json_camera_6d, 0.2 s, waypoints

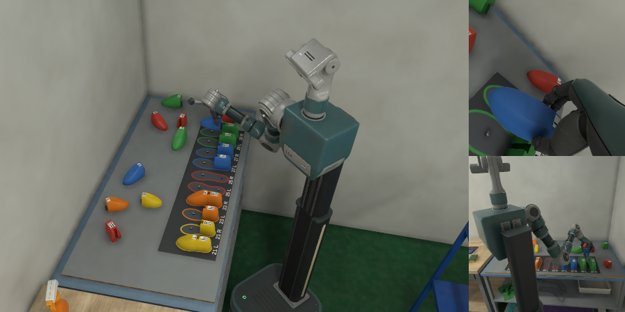R -79 -174 2200, 10 75 66, 16 -66 73, 37, tips 15 20 124, 24 74 125, 6 71 125, -10 43 56, -22 41 51. Base. Camera 1519, 7 -73 -68
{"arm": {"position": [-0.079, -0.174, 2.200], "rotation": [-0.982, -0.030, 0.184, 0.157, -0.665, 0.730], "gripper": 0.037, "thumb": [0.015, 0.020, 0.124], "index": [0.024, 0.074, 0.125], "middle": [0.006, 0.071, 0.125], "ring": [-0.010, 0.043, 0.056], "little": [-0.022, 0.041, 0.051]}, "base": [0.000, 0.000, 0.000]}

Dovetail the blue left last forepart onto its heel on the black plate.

{"arm": {"position": [-0.080, -0.173, 2.197], "rotation": [-0.982, -0.031, 0.184, 0.157, -0.667, 0.728], "gripper": 0.023, "thumb": [0.020, 0.055, 0.112], "index": [0.022, 0.054, 0.120], "middle": [0.006, 0.055, 0.120], "ring": [-0.010, 0.043, 0.056], "little": [-0.021, 0.041, 0.051]}, "base": [0.035, 0.036, -0.002]}
